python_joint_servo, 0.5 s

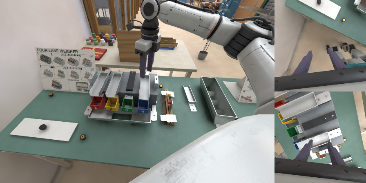R joints 96 47 -84 87 94 -100 13, 513 -278 1039, 1 0 -100, 47 -88 0, 57. L joints 127 78 -101 125 111 -106 50, 320 335 1091, 0 0 -100, 1 -100 0, 61. Torso joints 388. Base. Head -27 46. Camera 141 -37 1358, 61 -32 -72, -46 -89 0
right.servo_j([1.682, 0.826, -1.464, 1.525, 1.633, -1.749, 0.218])
right.gripper.move(0.057)
left.servo_j([2.221, 1.363, -1.767, 2.179, 1.943, -1.849, 0.865])
left.gripper.move(0.061)
torso.move(0.388)
base.move(0.000, 0.000, 0.000)
head.move(-0.475, 0.808)

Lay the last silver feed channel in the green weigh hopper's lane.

right.servo_j([1.674, 1.129, -1.449, 1.630, 1.623, -1.777, -0.763])
left.servo_j([2.221, 1.363, -1.768, 2.180, 1.943, -1.849, 0.865])
